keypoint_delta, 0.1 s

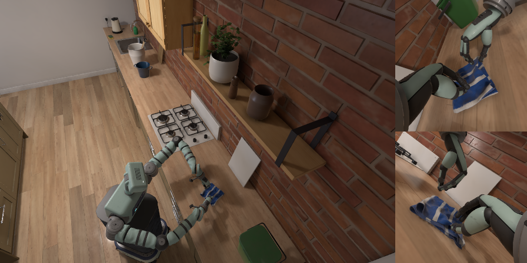R 143 1548 739, 26 83 50, 59 -55 59, 14, tips 13 26 105, 18 53 105, 3 53 105. L 114 1521 826, 0 100 0, -89 0 45, 0, tips 11 -40 102, 20 -41 104, 2 -42 106. Camera 1590, 2 73 68, 100 -3 0

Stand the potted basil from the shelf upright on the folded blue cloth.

R494494494500500501500500501t500500500i500500500m500500500 L500500500t499501501i500500500m499500500
